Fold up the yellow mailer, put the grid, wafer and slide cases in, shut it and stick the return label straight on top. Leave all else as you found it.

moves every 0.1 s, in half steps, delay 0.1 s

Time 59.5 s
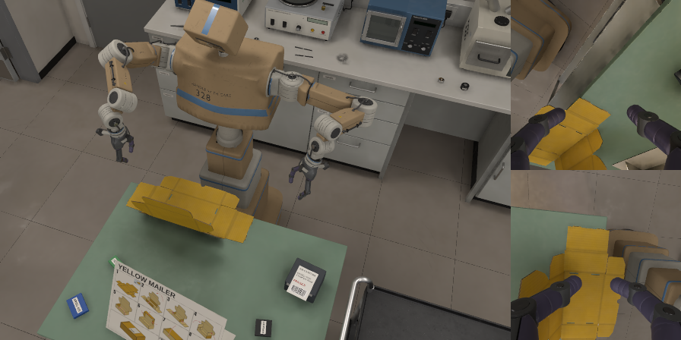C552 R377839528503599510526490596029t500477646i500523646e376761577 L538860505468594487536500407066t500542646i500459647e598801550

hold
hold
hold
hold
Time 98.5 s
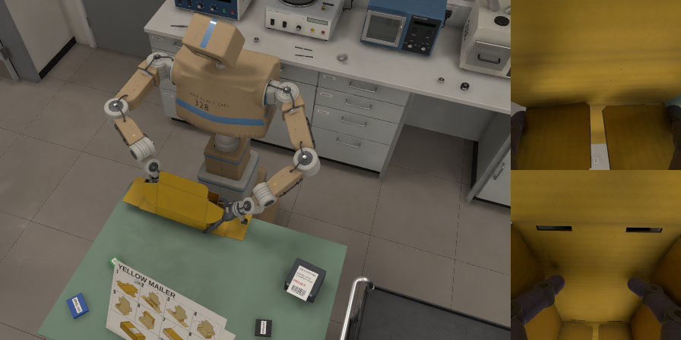C552 R419895514535592485537501593068t500458646i500543649e365820568 L457907502428566522471500404126t500580643i500422644e549834517

R502410511493528481500t500514498i500481495 L505498513
R500440507497518486500t500523495i500467491 L504500515500506500500t500470509i500541508
R501472503t500512498i500477495 L504502515t500475508i500534508
R500492500499500497500t500484502i500515502 L502500511t500478507i500528507
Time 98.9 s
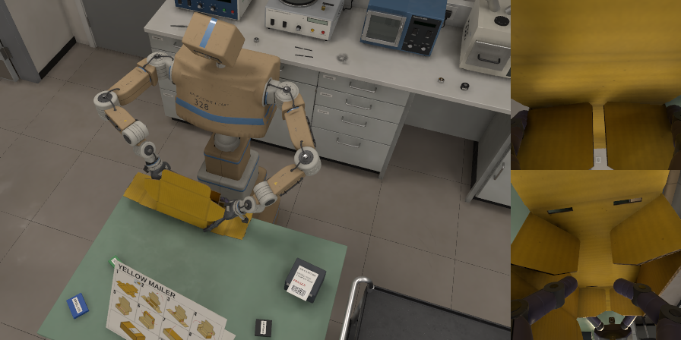C552 R420883515540589477549500587021t500478642i500517642e358817572 L458907504428565524469500405126t500581642i500424645e550834517

Rt500475504i500524505 Lt500480507i500523507
R499496502t500475502 Lt500482507i500520506
R501496503500500500500t500484500 Lt500483507i500519506
Lt500474509i500532508
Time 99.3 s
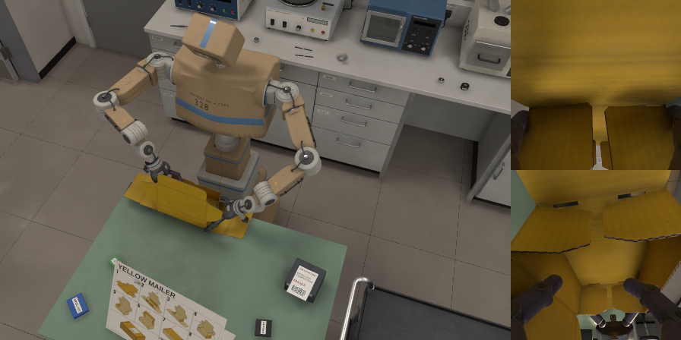C552 R420883514541588477549500587071t500452646i500539647e358817572 L458907504428565524469500405126t500582642i500423644e551834517

Rt500497500 Lt500466509i500543507
Rt500501500 L499498504i500544507
Rt500504500 Lt500466509
Rt500505500 Lt500467509i500544507
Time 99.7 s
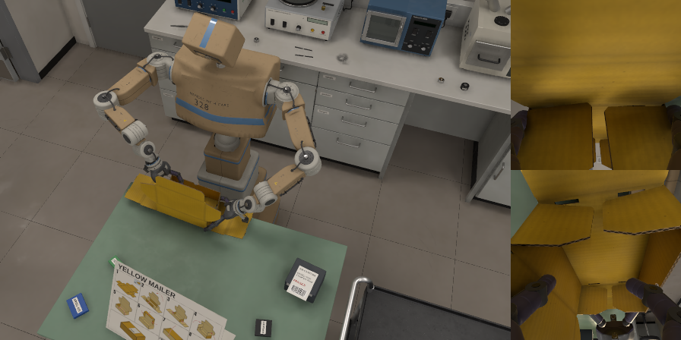C552 R420883515541588477549500587073t500450646i500540647e358817572 L458907504428565524469500405126t500581643i500423644e551834517

Rt500505500
R501496503500500500500t500505500
R502482501495512497500t500504499 Lt500469508i500541507
R504464501491524492500t500503499 Lt500473508i500535507
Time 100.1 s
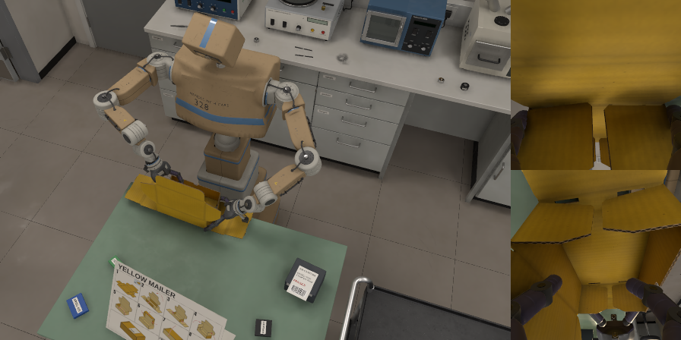C552 R420882514541588474552501585066t500457646i500540647e357817573 L458907504428565524469500405126t500581643i500423644e551834517

R506454502487530487500t500502499 Lt500476508i500531508
R507454500487530487500t500501500 Lt500473508i500534508
R507454500488532485500 Lt500468508i500543507
R507454497487530484500 Lt500467508i500544507
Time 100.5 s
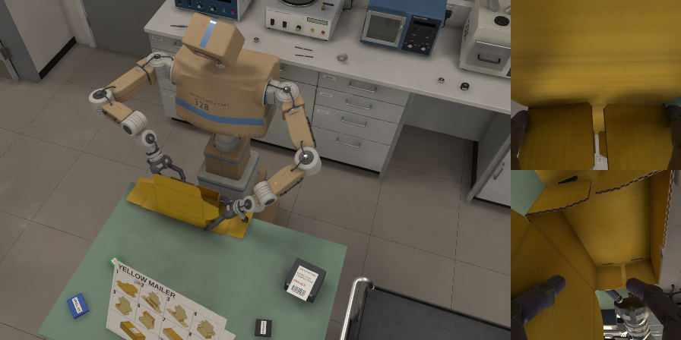C552 R422873513541581458570502572064t500460646i500540647e352818577 L458907505428566524468500405126t500580643i500423644e550834517

R502462487488526485500t500499500e488494511 Li500545507
R498470474492518490500e496494502
R489480459496510495500
R484490448t500498501
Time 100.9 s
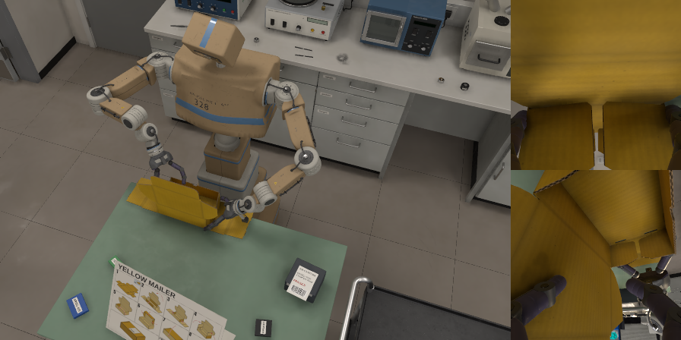C552 R421867509540575447579500561063t500460646i500540647e350817578 L458907505428566524468500405126t500580643i500423644e550834517

R481498442498500499500t500497501
R483508443
R483518443
R482524447t500496500
